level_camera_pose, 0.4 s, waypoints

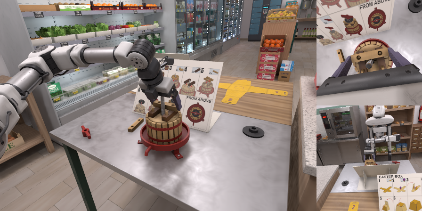R 5 284 606, 26 88 39, 83 0 -56, 103. Camera 449, -3 43 90, 100 7 0
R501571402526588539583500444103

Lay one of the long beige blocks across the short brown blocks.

R501571402526588539582500443110
